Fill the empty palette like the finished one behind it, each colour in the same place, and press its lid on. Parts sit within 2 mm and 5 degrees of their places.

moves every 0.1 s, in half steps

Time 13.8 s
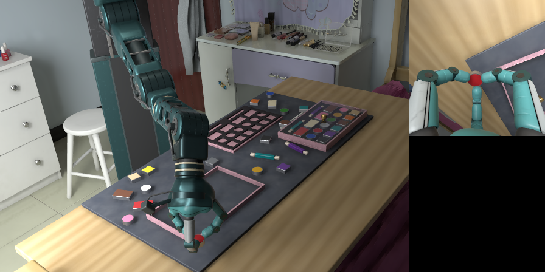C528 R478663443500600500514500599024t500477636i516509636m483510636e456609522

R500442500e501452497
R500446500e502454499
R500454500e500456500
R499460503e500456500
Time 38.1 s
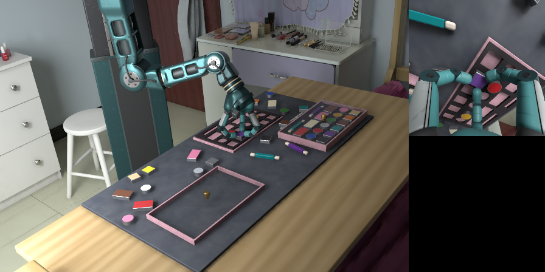C528 R509674572500600500422500563030t500480633i522513637m478513637e432625596

R500504500
R500508500
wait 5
Ri492495495m508495495
R500502500t500497501i496497497m504497497
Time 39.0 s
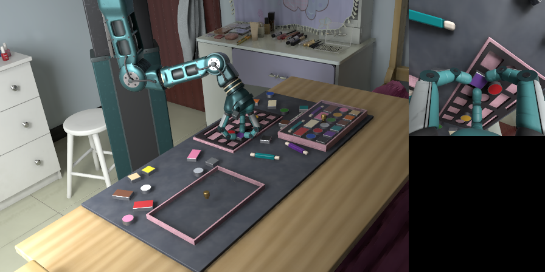C528 R509675572500600500422500563030t500480633i522513637m478513637e431625596

Rt500493503i500500499m499500499
Rt500492503i502501500m498501500
Rt500495502m497502500
Ri502501500m498501500
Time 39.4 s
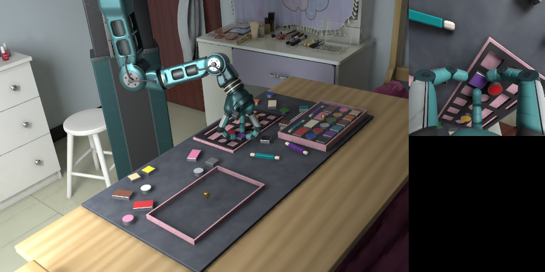C528 R509676572500600500422500563036t500473636i523513636m477513636e431625596

hold
R500498500
R500492500
R499484498
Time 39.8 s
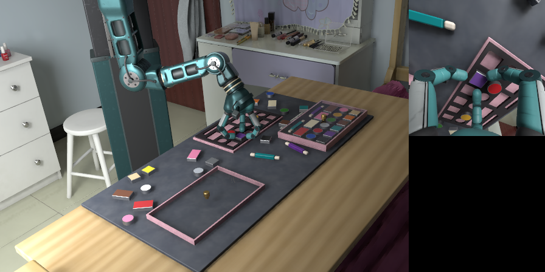C528 R509674572500600500422500563039t500472637i524514636m476514636e431625596

R490480488500502500500
R478478474500510500500
R458482451500524500500
R441484431500536500500
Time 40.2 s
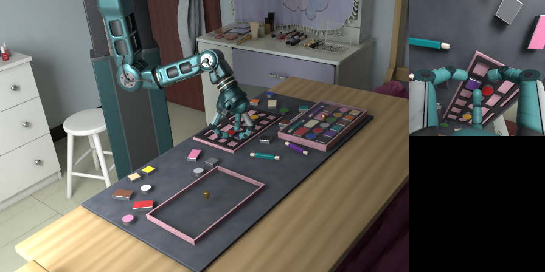C528 R503670563501600500431500572039t500472637i524514636m476514636e429625597

R431488419500546500500
R426490412501554502500
R423492407499558503500
R423494407498558501500
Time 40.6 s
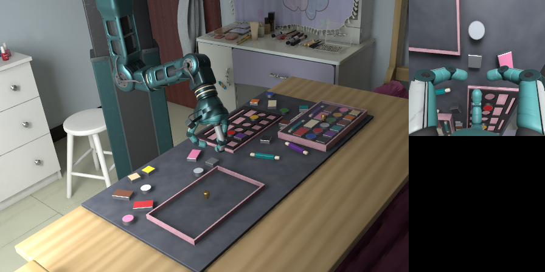C528 R486668544501600501466499594039t500472637i524514636m476514636e427625597

R421496408498558501500
R421498408498558501500
R423500407499558503500
R425500406499558503500
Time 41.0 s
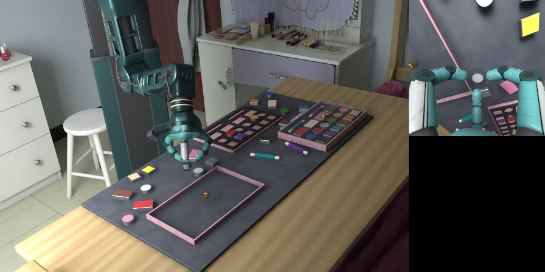C528 R469667524501600501509499600039t500472637i524514636m476514636e430625593

R423500407498556501500
R422500405497556502500
R422502405499556503500
R423506407499554503500
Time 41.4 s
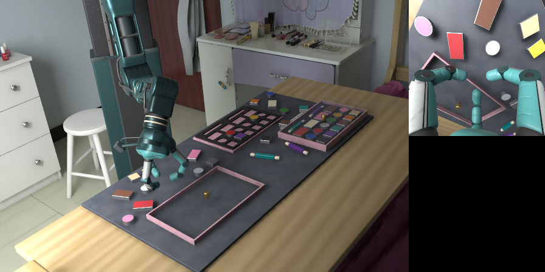C528 R451668504501600501549499587039t500472637i524514636m476514636e434623580

R426508408498548501500
R429508413498542501500
R438510426499532503500
R453512442498522501500
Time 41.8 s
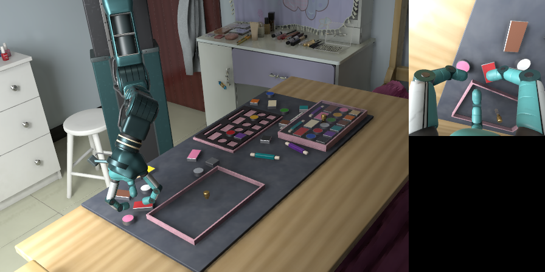C528 R438670488501600501571499571039t500472637i524514636m476514636e435618564

R469514460
R480514477
R491508489498500501500
hold
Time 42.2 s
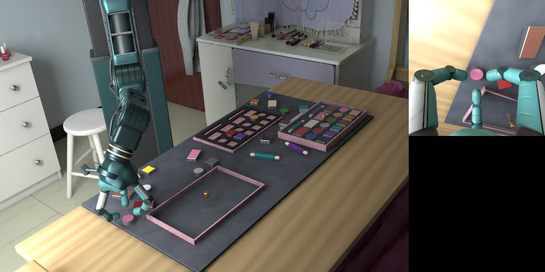C528 R433673482501600500574500567039t500472637i524514636m476514636e434616559

hold
hold
hold
R500514500
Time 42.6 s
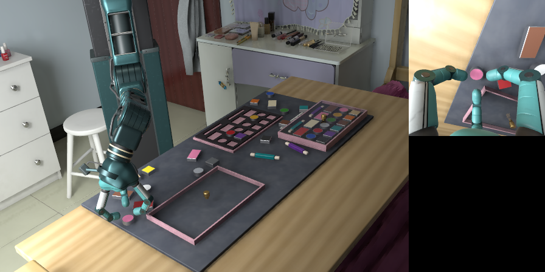C528 R433673482500600500574500567039t500472637i524514636m476514636e434616559

R502526499t500504500i498499500m502499500
R502526499t500506500i493496500m507496500
R500520500i492495500m508495500
Rt500504500i496498500m504498500
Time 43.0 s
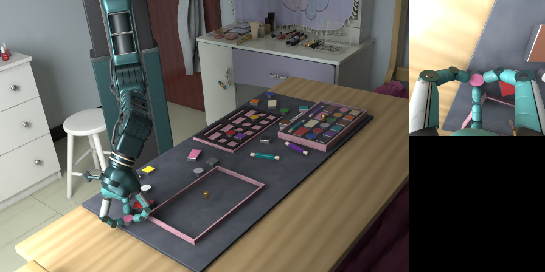C528 R433678482500600500574500568028t500477637i519511636m481511636e434616558

Rt500499500i497498500m504498500
Rt500500498i498499498m502499498
R500502500t500501498i496498497m503498497
hold
